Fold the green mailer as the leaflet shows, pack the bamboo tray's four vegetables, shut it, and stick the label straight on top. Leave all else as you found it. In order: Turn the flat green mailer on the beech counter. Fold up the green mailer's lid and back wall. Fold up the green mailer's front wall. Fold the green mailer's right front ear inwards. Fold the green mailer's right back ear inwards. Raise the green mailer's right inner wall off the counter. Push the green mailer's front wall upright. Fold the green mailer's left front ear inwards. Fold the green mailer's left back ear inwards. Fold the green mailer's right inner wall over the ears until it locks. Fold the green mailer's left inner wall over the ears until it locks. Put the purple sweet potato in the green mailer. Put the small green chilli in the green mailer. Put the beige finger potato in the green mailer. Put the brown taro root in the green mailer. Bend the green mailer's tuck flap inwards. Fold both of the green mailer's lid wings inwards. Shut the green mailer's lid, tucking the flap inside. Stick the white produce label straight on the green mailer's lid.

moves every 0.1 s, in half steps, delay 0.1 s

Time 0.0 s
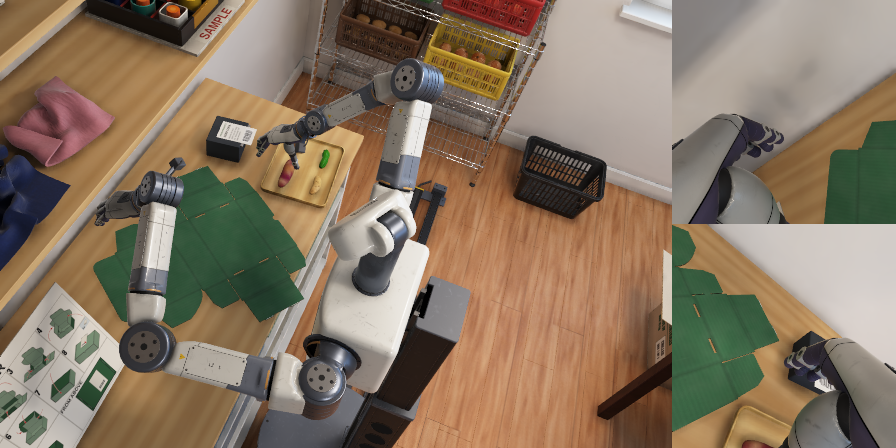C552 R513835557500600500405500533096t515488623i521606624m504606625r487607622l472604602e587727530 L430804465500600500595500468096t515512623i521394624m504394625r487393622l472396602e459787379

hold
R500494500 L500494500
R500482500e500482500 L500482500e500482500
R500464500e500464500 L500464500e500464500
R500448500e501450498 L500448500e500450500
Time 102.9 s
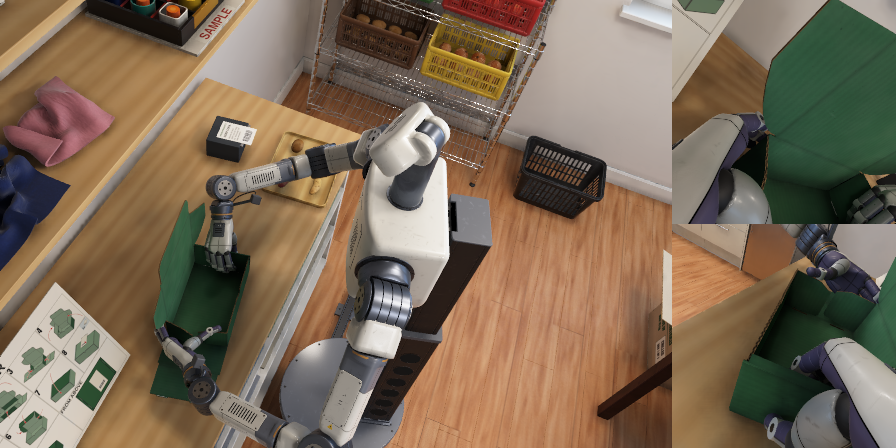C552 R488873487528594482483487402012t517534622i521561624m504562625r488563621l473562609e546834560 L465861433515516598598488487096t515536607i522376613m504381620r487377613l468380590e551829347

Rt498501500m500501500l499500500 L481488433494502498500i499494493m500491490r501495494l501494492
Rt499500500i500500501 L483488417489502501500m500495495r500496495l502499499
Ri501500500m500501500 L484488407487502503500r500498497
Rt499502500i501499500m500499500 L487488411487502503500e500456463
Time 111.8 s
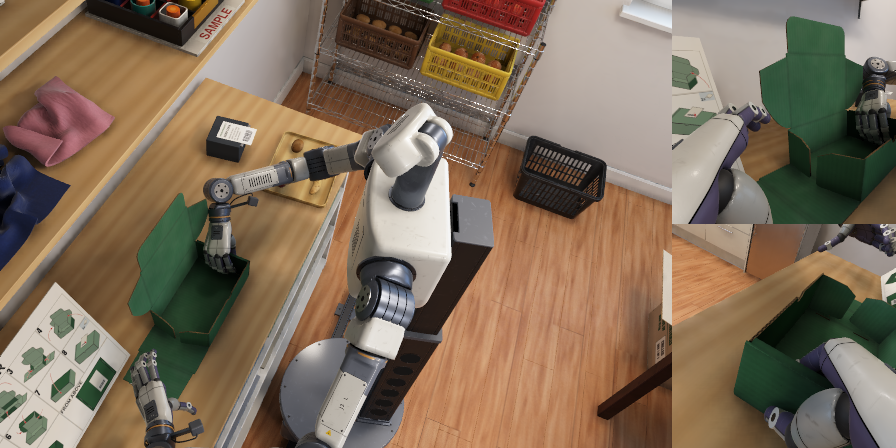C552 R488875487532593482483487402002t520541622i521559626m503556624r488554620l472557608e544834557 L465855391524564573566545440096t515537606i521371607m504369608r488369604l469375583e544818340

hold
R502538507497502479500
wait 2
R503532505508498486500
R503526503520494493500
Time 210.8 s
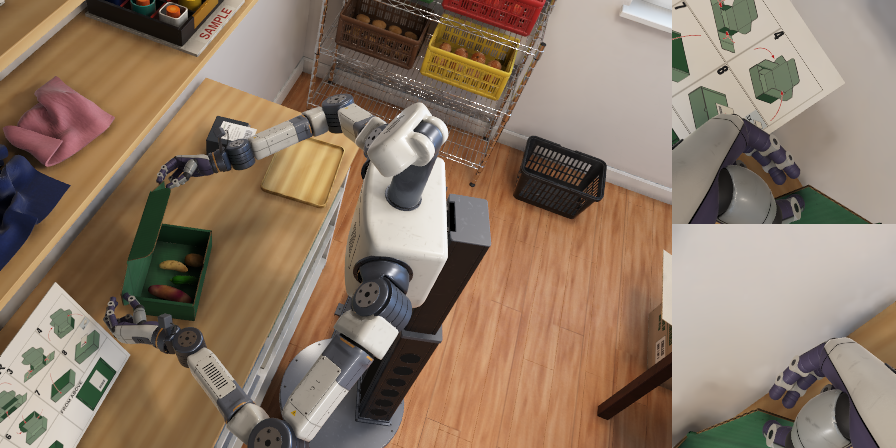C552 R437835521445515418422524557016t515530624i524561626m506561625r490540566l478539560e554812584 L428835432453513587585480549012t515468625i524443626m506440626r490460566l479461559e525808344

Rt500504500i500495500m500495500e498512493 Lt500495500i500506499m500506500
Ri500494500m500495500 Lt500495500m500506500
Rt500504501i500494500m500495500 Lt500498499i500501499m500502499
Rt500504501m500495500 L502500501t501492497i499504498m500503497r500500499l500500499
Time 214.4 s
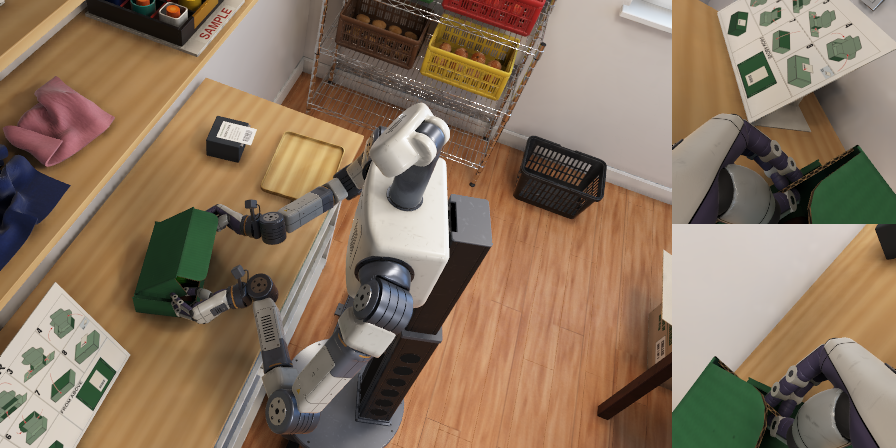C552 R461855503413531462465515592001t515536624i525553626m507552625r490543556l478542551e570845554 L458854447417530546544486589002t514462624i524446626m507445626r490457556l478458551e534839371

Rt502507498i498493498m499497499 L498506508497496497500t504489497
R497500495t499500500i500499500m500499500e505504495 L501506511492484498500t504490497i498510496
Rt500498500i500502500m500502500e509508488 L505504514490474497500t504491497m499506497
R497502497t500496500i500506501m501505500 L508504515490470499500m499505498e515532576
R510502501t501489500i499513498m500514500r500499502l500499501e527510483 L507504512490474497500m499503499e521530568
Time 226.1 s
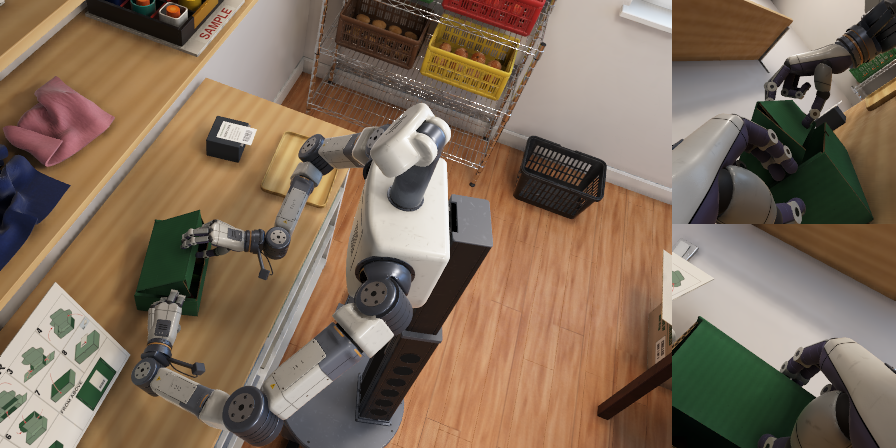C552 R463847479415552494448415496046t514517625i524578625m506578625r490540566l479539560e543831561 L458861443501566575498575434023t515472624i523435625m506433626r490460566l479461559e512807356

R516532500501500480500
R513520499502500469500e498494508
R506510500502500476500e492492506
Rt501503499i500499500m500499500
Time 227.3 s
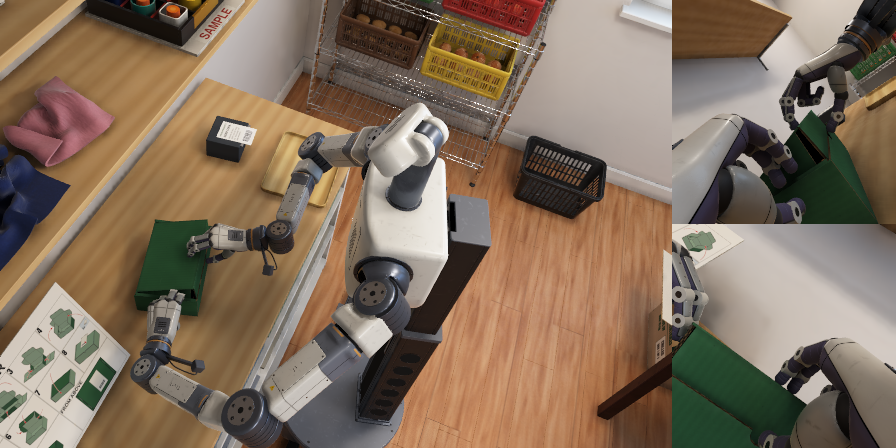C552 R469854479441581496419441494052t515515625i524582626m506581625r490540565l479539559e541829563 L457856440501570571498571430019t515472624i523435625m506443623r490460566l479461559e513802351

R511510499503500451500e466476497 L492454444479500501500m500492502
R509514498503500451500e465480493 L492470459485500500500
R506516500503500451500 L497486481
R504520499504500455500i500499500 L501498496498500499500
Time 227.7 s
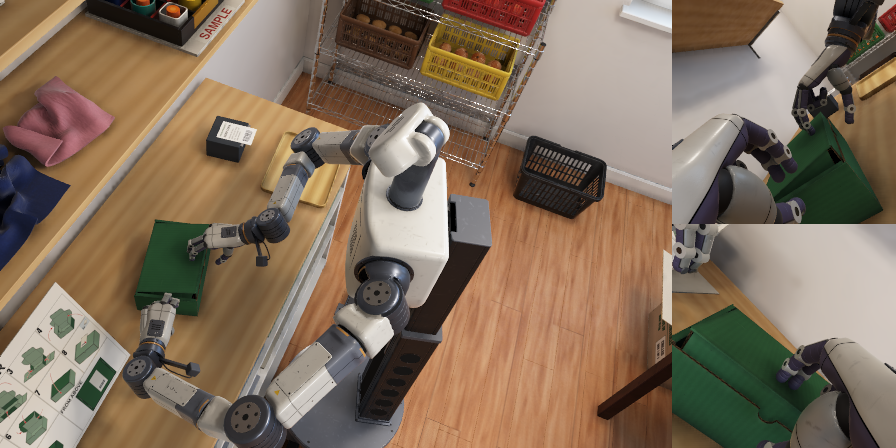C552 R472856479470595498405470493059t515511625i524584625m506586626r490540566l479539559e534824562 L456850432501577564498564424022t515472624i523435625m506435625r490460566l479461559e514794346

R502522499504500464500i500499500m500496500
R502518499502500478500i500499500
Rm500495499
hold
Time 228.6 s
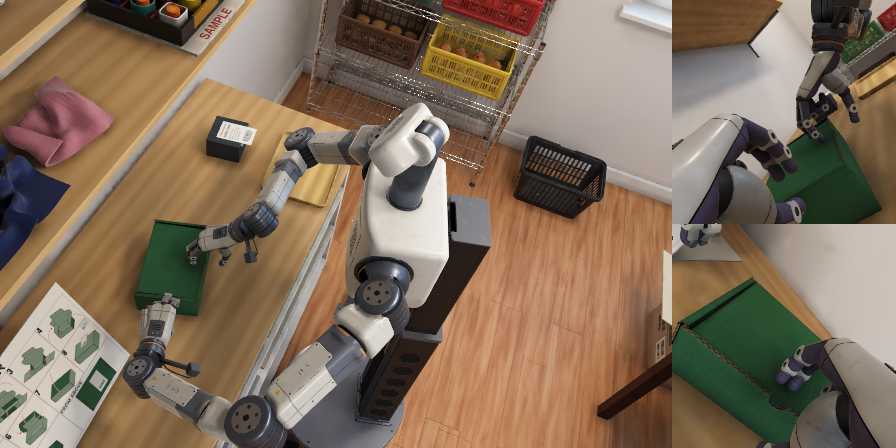C552 R473858479486599500401486492056t515511625i524582625m507581625r490540566l479539559e531823560 L456850432501579562498562421022t515472624i523435625m506435625r490460566l479461559e513792346

R493418517499502504500i500488500m500488500e482468514 L446470531456500501500t500499500i500499500m500499500
R490418539499506510500t500511500i500488500m500490500e490462528 L446472533454500502500i500501500m501500500
R482432576501512519500t500504500i500495500 L446472531454500502500m500501500
R476448605501516527500t500503500i500497500 L451474528458500503500i500501500m500501500
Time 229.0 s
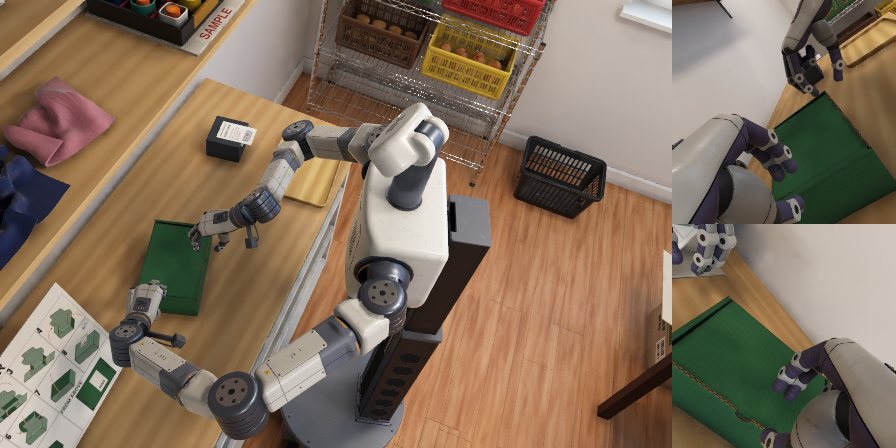C552 R471843485480598500402480496030t515523625i524568625m507568625r490540566l479539559e529817565 L445845437501593536498536407020t515471624i523436625m507435625r490460566l479461559e502779355

R473458625501518533500m500499500 L468482518470500502500
R476462626501518533500t501506498i500496499m500496499r500500499l500500499e577460585 L487492509
R488466629500516531500t500502500i500499500m499500500r500500501l500500501e587450584
R503474627501512527500m500501500l500500501e598440582
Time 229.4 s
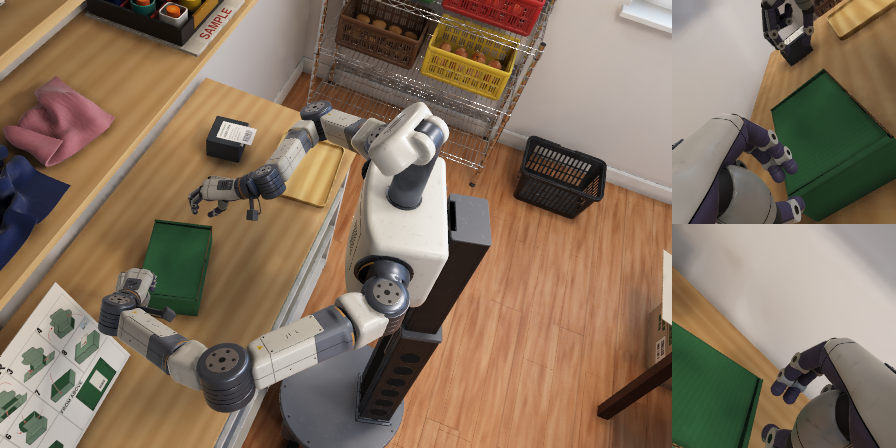C552 R465835510460591504409460507023t515528624i524566625m506566625r490540565l479539559e544809582 L441842439500597523498523403020t515471624i523436625m506436625r490460566l479461559e498772361

R525488629501508519500r500500501l500500501e612428578
R545498626501506513500i500501500e618412571
R557504625502504509500
R562504622502502509500
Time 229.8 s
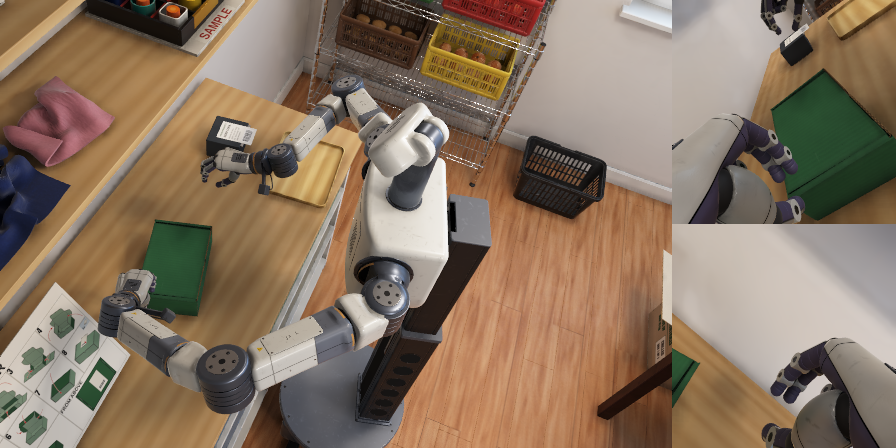C552 R472833535450587506414450511026t515526625i524567625m507568625r490540566l479539560e566792597 L441843439500597524498524403020t515471624i523436625m506436625r490460566l479461559e498773360

R560506622502502509500
R562506622500502506500
R562506622500502506500
R562506624500502506500
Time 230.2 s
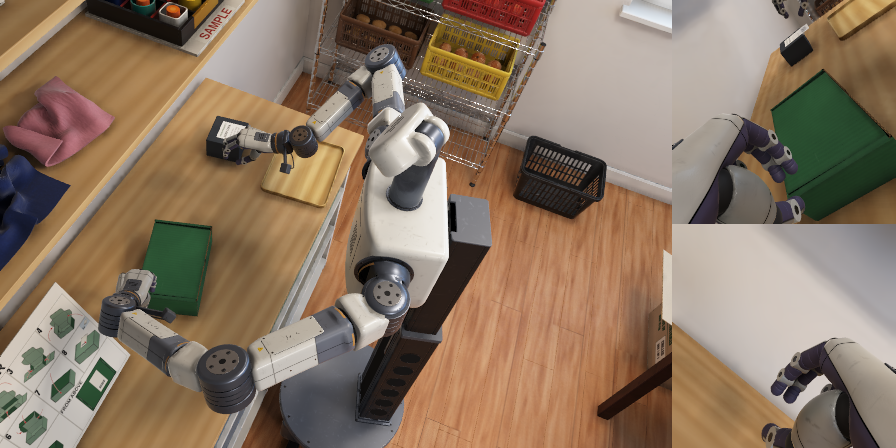C552 R483834559446584507417445511026t515526625i524567625m507568625r490540566l479539560e585767601 L441843439500597524498524403020t515471624i523436625m506436625r490460566l479461559e498773360

R562508624500502506500
R560506624500502506500e548428482
R562506624500502506500e546446481
R561504620502502509500e533460484
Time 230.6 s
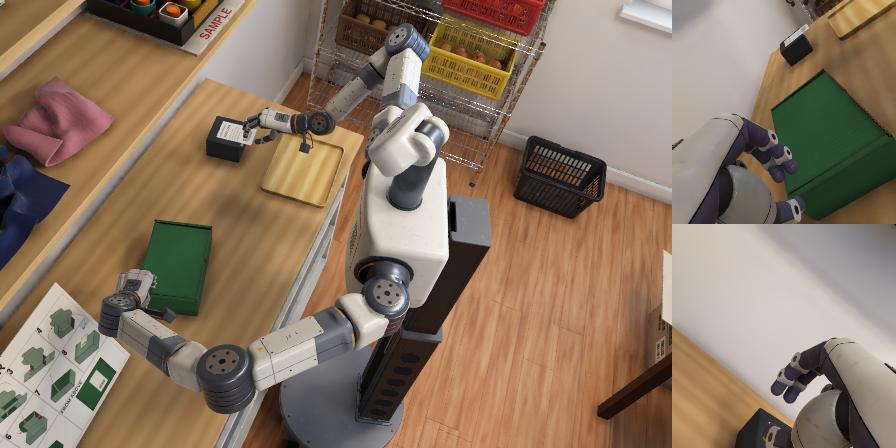C552 R495835584442581509420442512026t515526625i524567625m507568625r490540566l479539560e594751598 L441843439500597524498524403020t515471624i523436625m506436625r490460566l479461559e498773360

R556506606500502506500
R544504584501502504500
R524502550
R509500521
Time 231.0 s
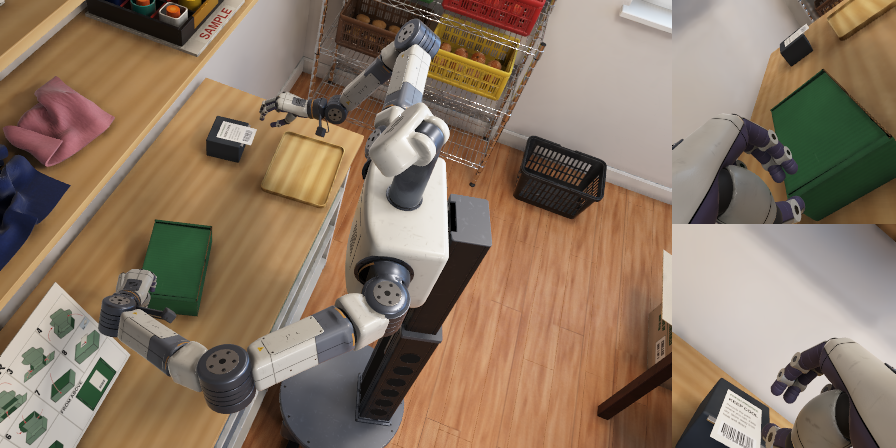C552 R504836601440579510422439512026t515526625i524567625m507568625r490540566l479539560e597746596 L441843439500597524498524403020t515471624i523436625m506436625r490460566l479461559e498773360

hold
hold
hold
hold
R500500500499500502500
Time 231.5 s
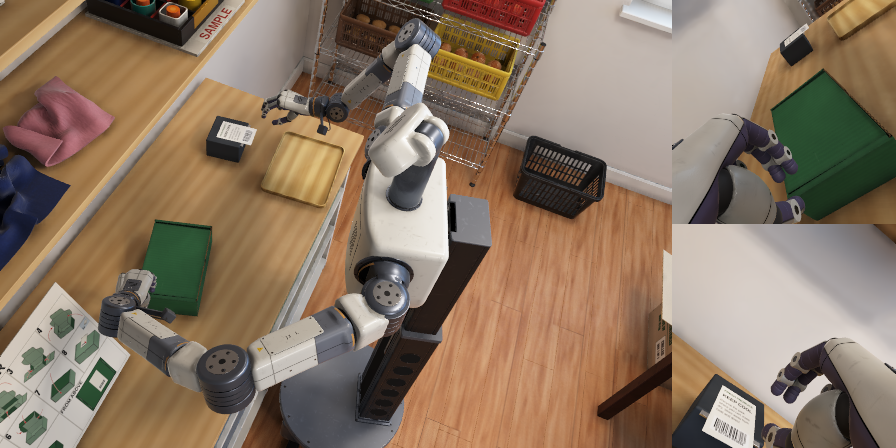C552 R504836601440579510422439512026t515526625i524567625m507568625r490540566l479539560e597746596 L441843439500597524498524403020t515471624i523436625m506436625r490460566l479461559e498773360

R499500498
hold
hold
hold
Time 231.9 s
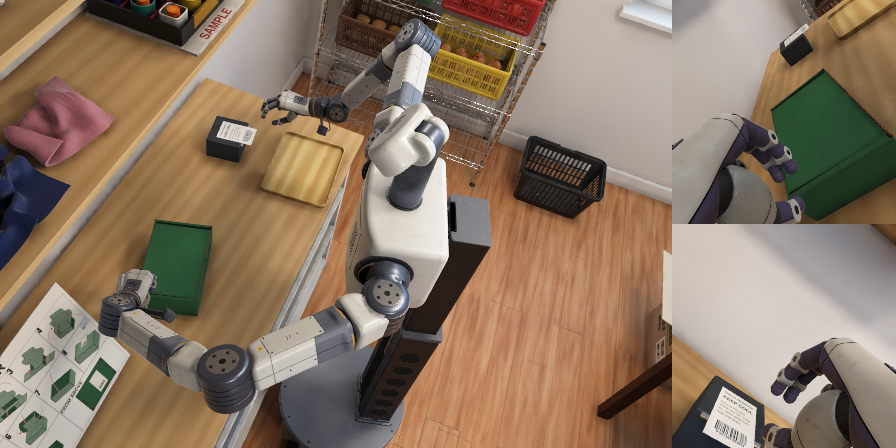C552 R504836601439579510422438512026t515526625i524567625m507568625r490540566l479539560e597746596 L441843439500597524498524403020t515471624i523436625m506436625r490460566l479461559e498773360

R495534503503500513500
R493572504503500526500
R486608505505500535500
R482614505507500537500
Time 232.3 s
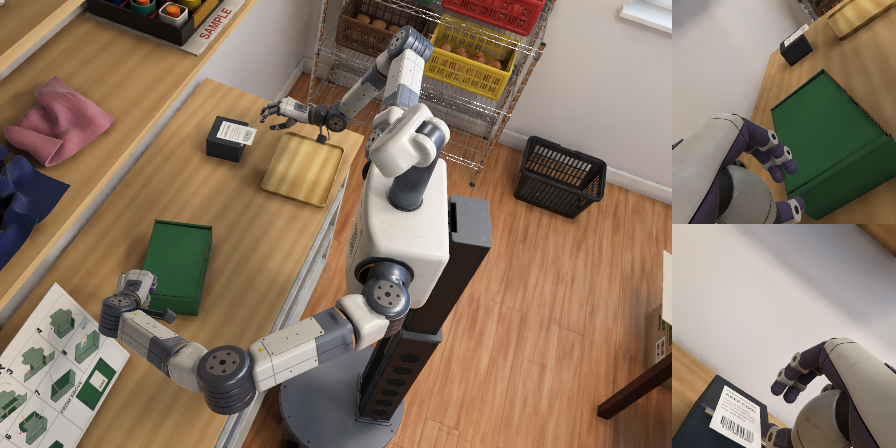C552 R502847602429569511431428511026t515526625i524567625m507568625r490540566l479539560e591760600 L441843439500597524498524403020t515471624i523436625m506436625r490460566l479461559e498773360

R472592503506500531500
R462560504503500519500
R453528506
R452514508501502502500
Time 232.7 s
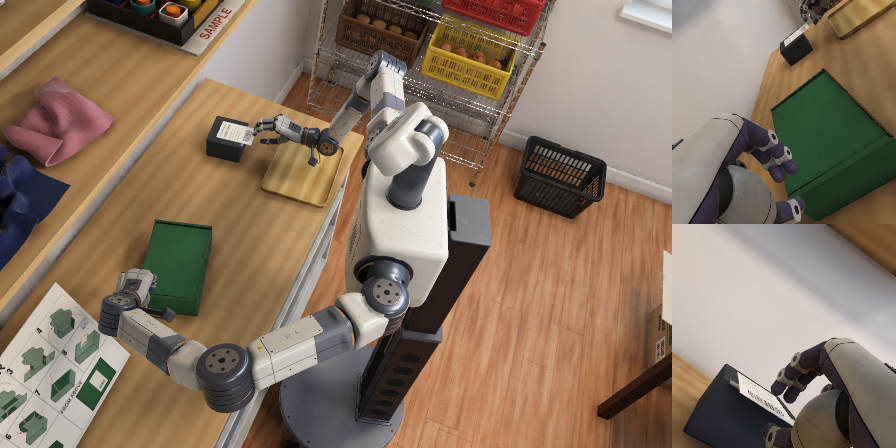C552 R495860603419558512443418509026t515526625i524567625m507568625r490540566l479539560e581780600 L441843439500597524498524403020t515471624i523436625m506436625r490460566l479461559e498773360

R465506507
hold
hold
hold
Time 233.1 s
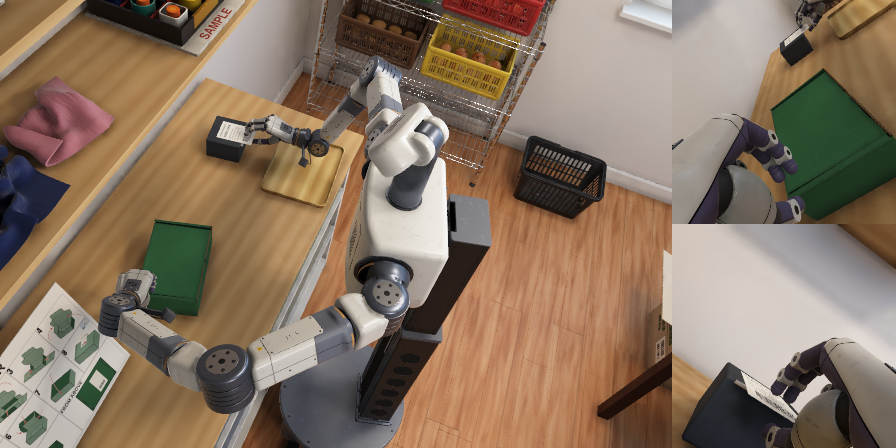C552 R490861604419557513443418509026t515526625i524567625m507568625r490540566l479539560e579782600 L441843439500597524498524403020t515471624i523436625m506436625r490460566l479461559e498773360

hold
hold
R500500500t500506500i500495500m500495500
hold
Rt500506500i500495500m500495500
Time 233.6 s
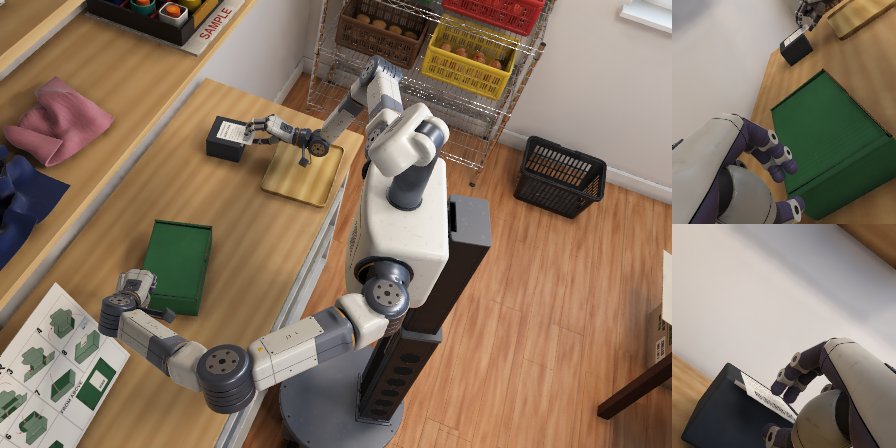C552 R490861604419557513443418509021t515529625i524565625m507565625r490540566l479539560e580782600 L441843439500597524498524403020t515471624i523436625m506436625r490460566l479461559e498773360

Rt500506500i500495500m500495500
Rt500505500i500495500m500495500
Rt500505500i500495500m500495500
Rt500506500i500495500m500495500
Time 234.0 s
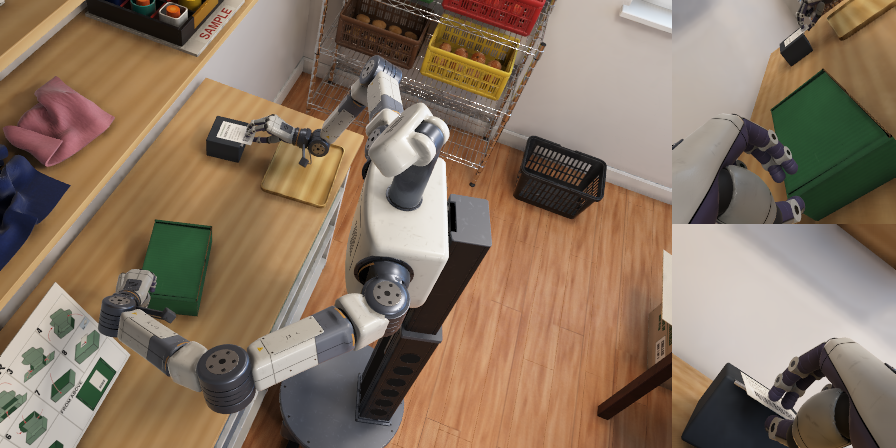C552 R490861604419557513443418509008t515536625i524559625m507559625r490540566l479539560e580782600 L441843439500597524498524403020t515471624i523436625m506436625r490460566l479461559e498773360

Rt500505500i500495500m500495500
Rt500506500i500498500m500495500
Rt500506498i499497499m499498499r500500499l500500499
Rt501512496i499495498m499495497r500500497l500500498
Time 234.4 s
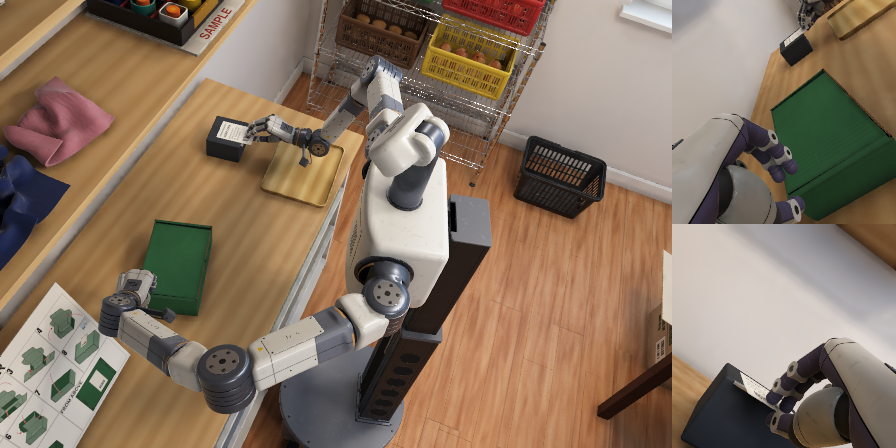C552 R491861604419557513443418509003t515538626i524556626m507556627r490540566l479539560e580782600 L441842439500597524498524403020t515471624i523436625m506436625r490460566l479461559e498773360

Rt502516493i498492496m499493495l501500497
Rm499492496r500500497
Rt502511496m499491496r500500497l501501497
R500500500i498491497r500500497
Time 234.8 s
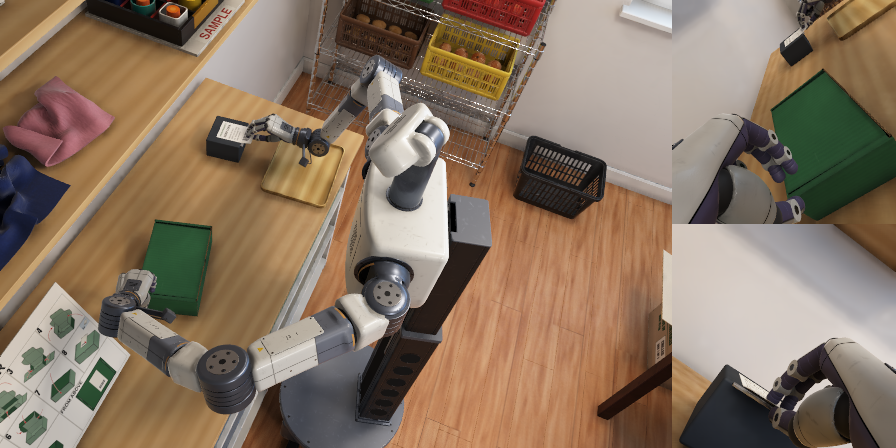C552 R490860603419557513444418509000t515543623i524556625m506557625r490540563l479539557e580782600 L441843439500597524498524403020t515471624i523436625m506436625r490460566l479461559e498773360

R509480498r500500497l500500498
R515456498m500492496r500500497l500500498
R526432497l500500498
R529416493i499494498m500495497r500501497l500501498
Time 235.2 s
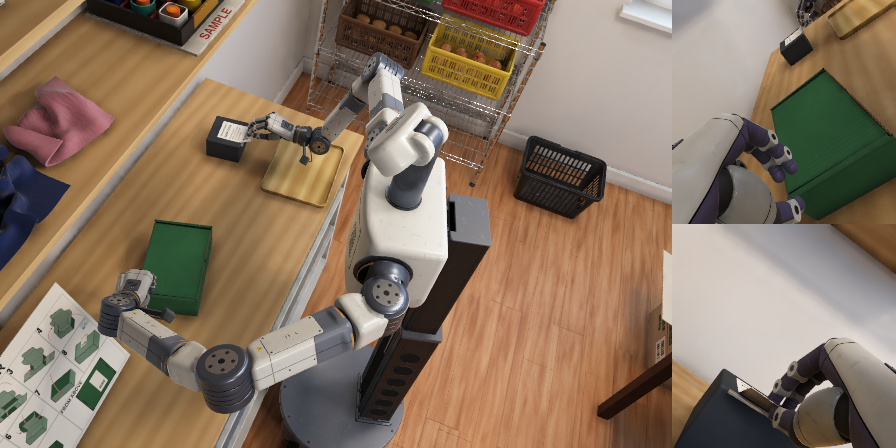C552 R492855603419557513443418509000t515543624i523554625m506554624r490540559l479540554e583775601 L441843439500597524498524403020t515471624i523436625m506436625r490460566l479461559e498773360

R528404481500498500500
R521404466
R500426432t501511496r499501499l500501498
R478460399500496500500
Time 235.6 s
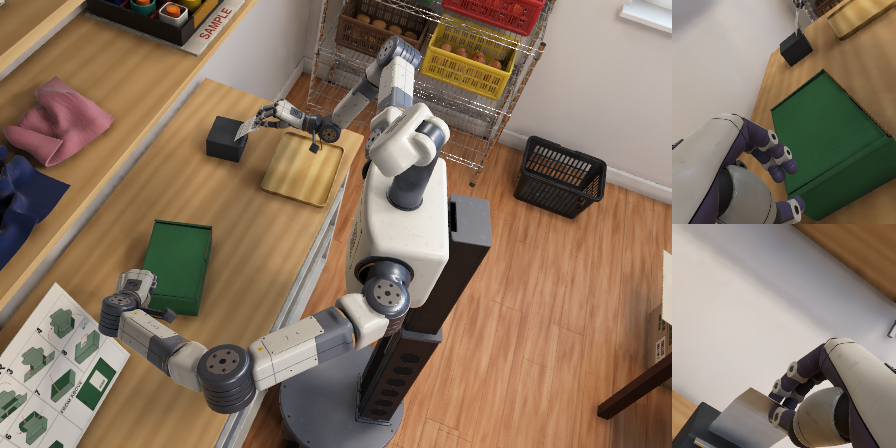C552 R497837599419558513443418509000t515543624i523554625m506554624r490541557l479541552e591760600 L441843439500597524498524403020t515471624i523436625m506436625r490460566l479461559e498773361

R460486378
R452496371500494500500r500501499
R451502373
R451502373500494500500
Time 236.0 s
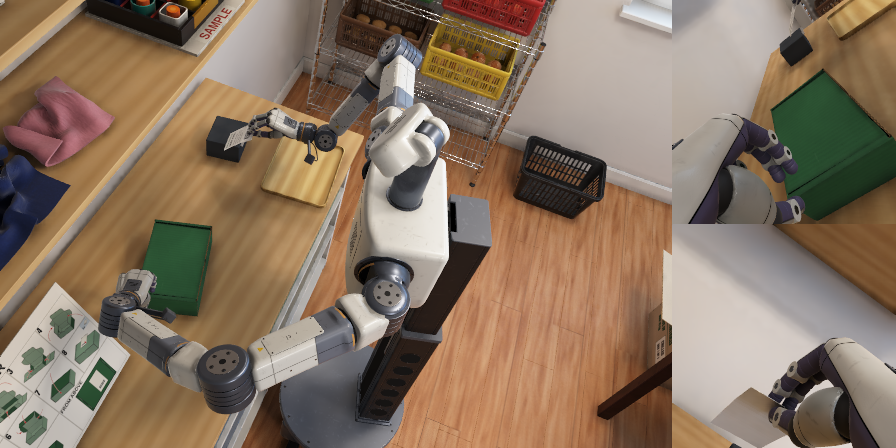C552 R490834575419558511443418507000t515543624i523554625m506554624r490542556l478541551e586768601 L441843439500597524498524403020t515471624i523436625m506436625r490460566l479461559e498773360

R453504374
R453502374499496502500
R453502374499496502500e429594485
R453502374500494500500e422594475
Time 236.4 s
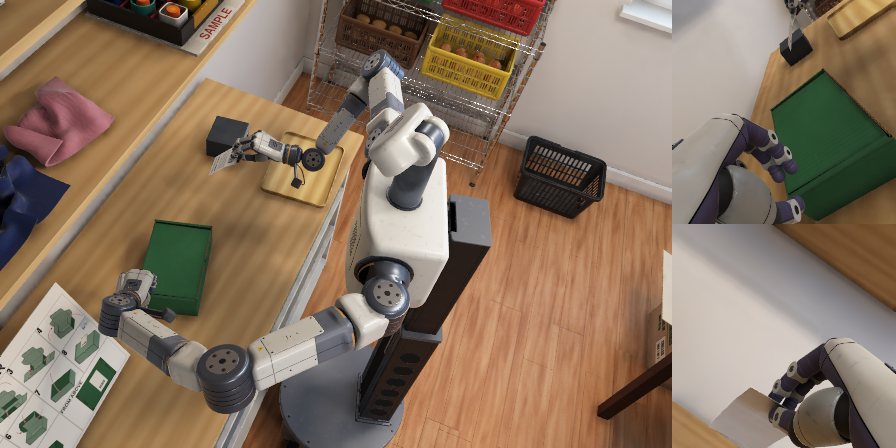C552 R481834550419557509443418506000t515543624i523554625m506554624r490542556l478541551e575785599 L441843439500597524498524403020t515471624i523436625m506436625r490460566l479461559e498773360

R452502371e414596465
R453502374500496500500e413596454
R453500374500496500500t500510496r500501500e410592443
R453502374500496500500e410586434
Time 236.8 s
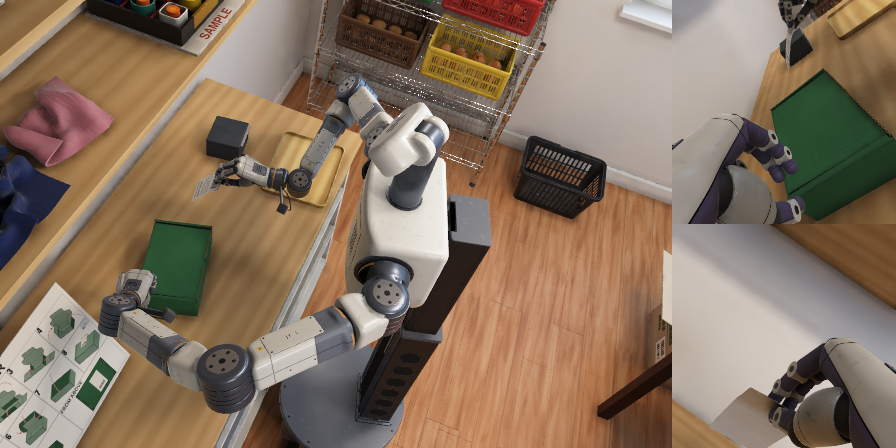C552 R472835525418558507443418504000t515543624i523554625m506554624r490542556l478541551e558804591 L441843439500597524498524403020t515471624i523436625m506436625r490460566l479461559e498773360

R451502373500496500500e409582422
R451502373500496500500e412572412
R453502374500496500500e418562405
R455502376500496500500e425552403
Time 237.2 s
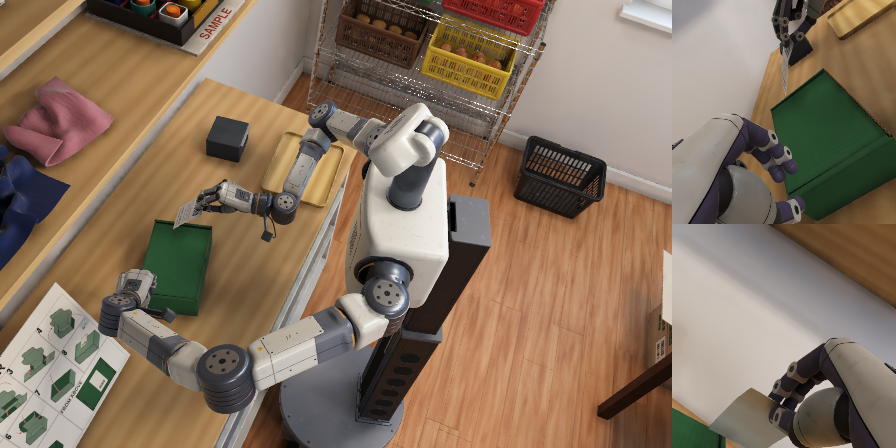C552 R463835500418558505442418503000t515543624i523553625m506554624r490543556l478541551e541818573 L441843439500597524498524403020t515471624i523436625m506436625r490460566l479461559e498772360

R461502390500496500500e437540411
R468500411500496500500e452528425
R481500447e473514455
R493500480e488506482
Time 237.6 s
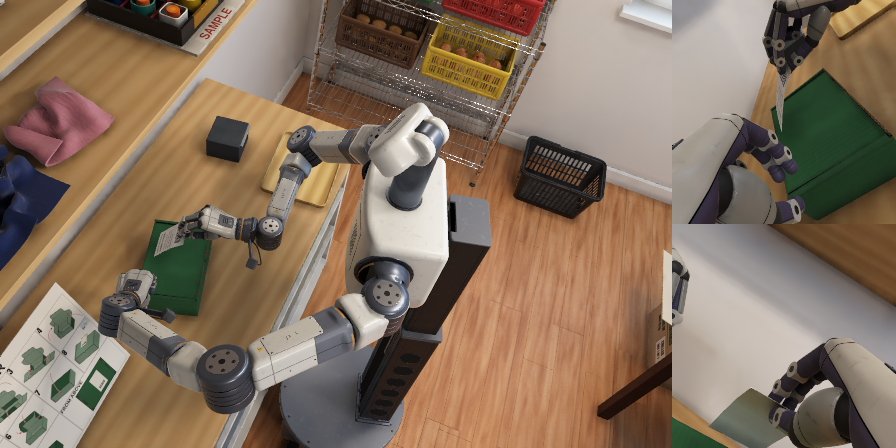C552 R455836480418558503442418501000t515543624i523553625m506554624r490543556l478541551e531824558 L441843439500597524498524403020t515471624i523436625m506436625r490460566l479461559e498772360

hold
hold
hold
hold
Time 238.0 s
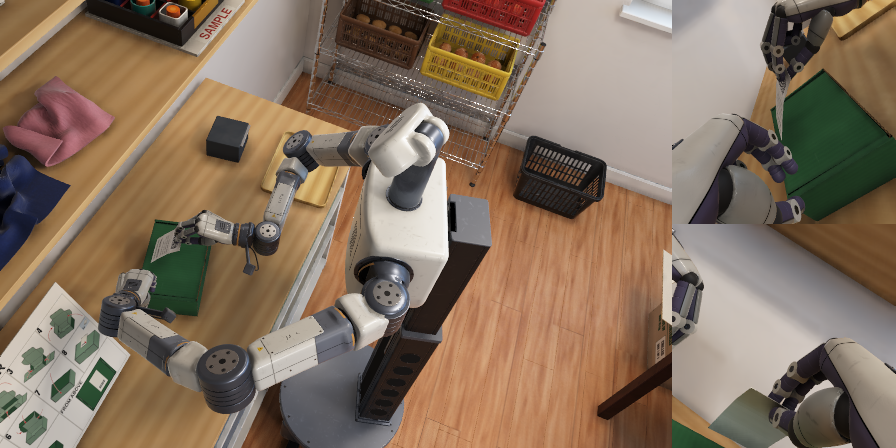C552 R455836479418558503442418501000t515543624i523553625m506554624r490543556l478541551e531825558 L441843439500597524498524403020t515471624i523436625m506436625r490460566l479461559e498773360

R500526500t500510496m500496498
R502550501
R510562501499500496500
R518554501500500494500e513512497 L501500504
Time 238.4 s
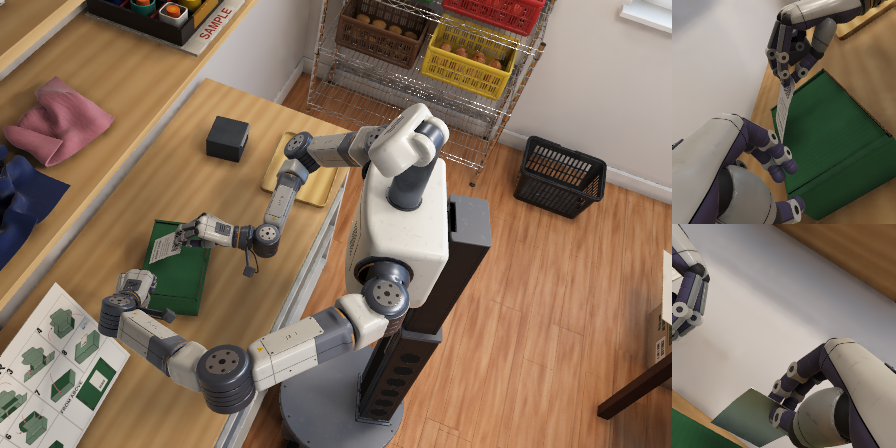C552 R455842479418558503442418501000t515543624i523553625m506554624r490543556l478541551e533827557 L441843439500597524498524403020t515471624i523436625m506436625r490460566l479461559e498773360

R521548499499500489500 L502506532494500500500
R521544499500500485500 L504512563487500501500
R516540500499500481500 L504516592481500501500
R514532502499500481500 L503518604479500501500
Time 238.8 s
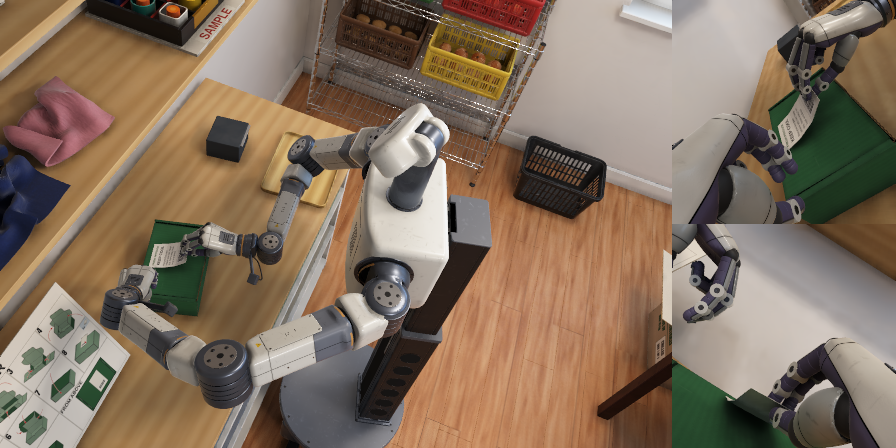C552 R460851478423564502436423501000t515543624i523553625m506554624r490543556l478541551e535829557 L441844446500598519498519402020t515471624i523436625m506436625r490460566l479461559e494770368

R508520500499500487500 L505522605477500500500
L505526597475500501500
L503532588472500503500
L501536579470500502500
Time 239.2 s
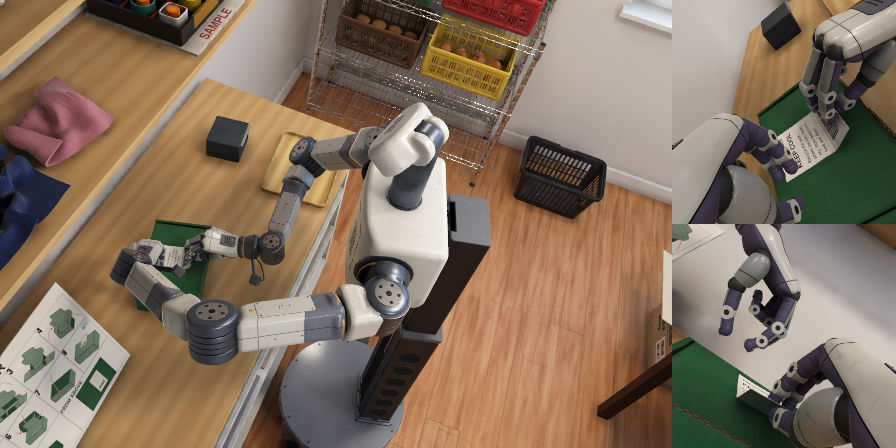C552 R461855479428569502431428502000t514543624i523553625m506554624r490543556l478541551e536829557 L442849465500600503498503400020t515471624i523436625m506436625r490460566l479461559e488767389

L501538556477500502500e493516581
Re501500498 L502538532487500501500e497534541
L502540509e501538511
L500536500
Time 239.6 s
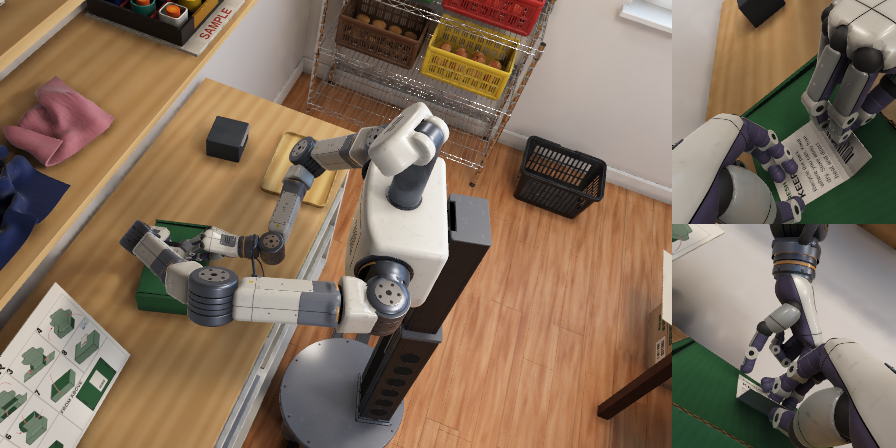C552 R461855479428569502431428502000t514543624i523553625m506554624r490543556l478541551e536829557 L442856475500599489498489401020t515471624i523436625m506436625r490460566l479461559e487771401

L499530496
L500528494i501497502m500497502
Rt500510496i498493497 Li501496502m500495502
Lm500494503
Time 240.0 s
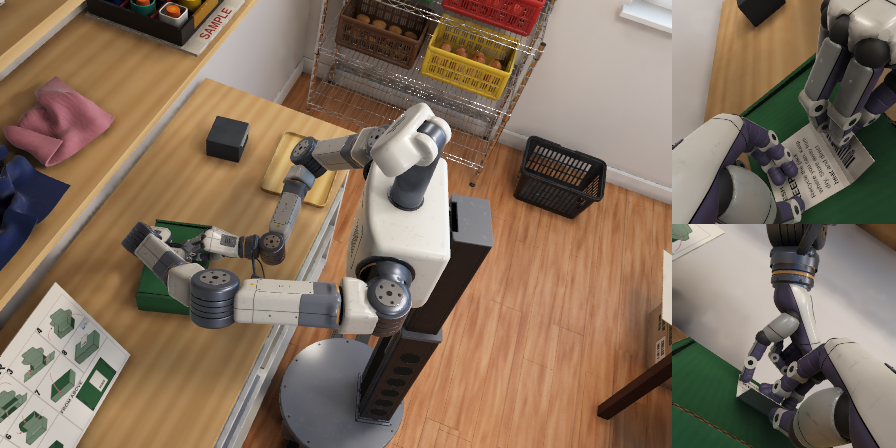C552 R461855479428569502431428502000t514542624i523553625m506554624r490543556l478541551e536829557 L442857476499600491498491400016t515471624i523441623m506440623r490460566l479461559e487772401

Li501493503m500493503
Rt500505498i500497498m500498499 Li501492503m501492503
R498498499t501500500i501500500m500501500 Li501491503
Rt500498500i500502500m500502500 Li501490503m501492504
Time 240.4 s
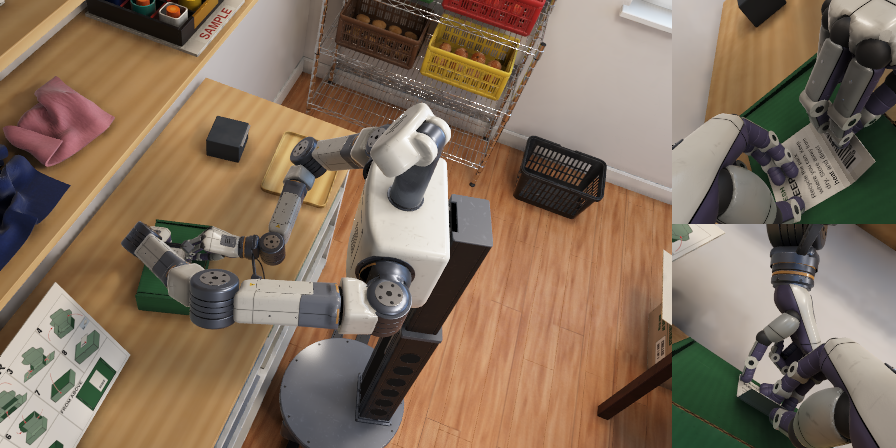C552 R461855479428569502431428502000t514542624i523553625m506554624r490543556l478541551e536829557 L442857476499600491498491400017t515471624i523440624m506438624r490460566l479461559e487772401

Rt500496500i500505500m500505500 Li501490503m501492504
R502500501499500498500t500493500i500507500m500505500r500499502l500499501 Li501489504m501491504
R510500501499500496500t501493500m500505501r500500504l500498505 Li502489503
R519500499500500494500t501494500r500499504 Li502488503m500491504
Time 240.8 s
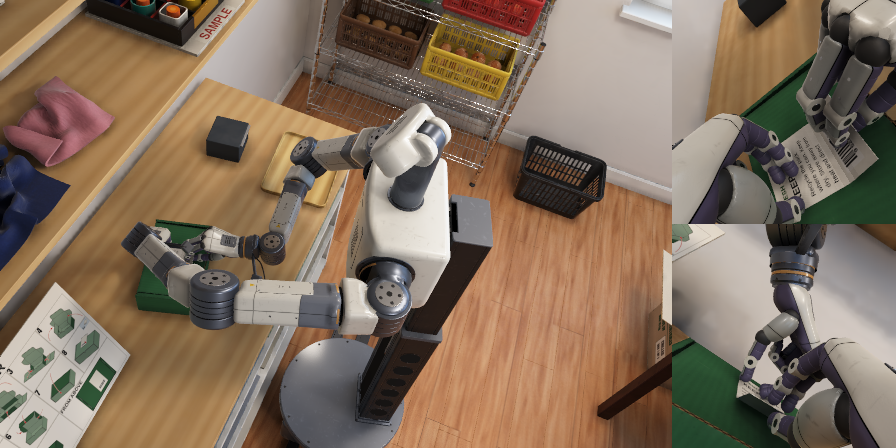C552 R462855479428570502430428502009t514535624i523559625m506559624r490543557l478541551e536829557 L442857476499600491498491400018t515471624i523439625m506437625r490460566l479461559e487772401

R530496498500500492500t501495500i500501501r500497504e504498507
R540494496500498492500r500498504e506498508 Li501487503m500491504
R543492495498498491500r500499504l501500502e508500508 Li501487503m500490504
R537494493r500501503 Li500487503
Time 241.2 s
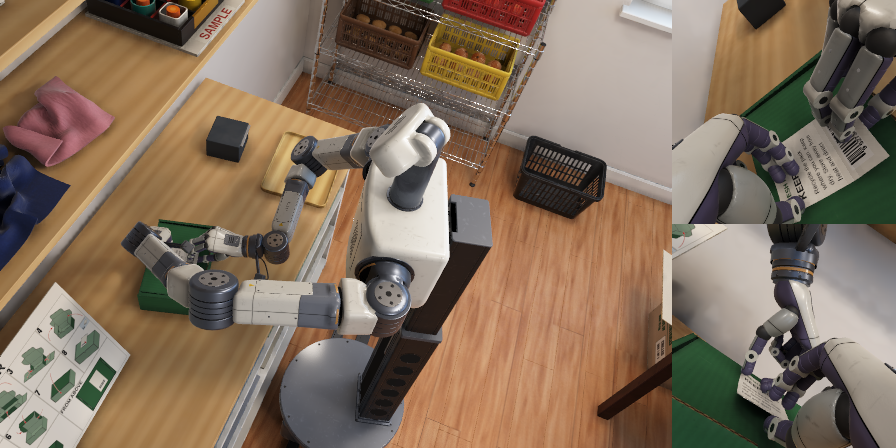C552 R466855479431573503427431502013t516533624i523561626m506561625r490540563l478539556e537829559 L443857476500600492497492400019t515471624i524437625m507436625r490460566l479461559e487772401

R526494495t499496500r500500502
Rt499501500r500500502l500500502 Li500488502
hold
Rt500503500l500500502 Lm500494502
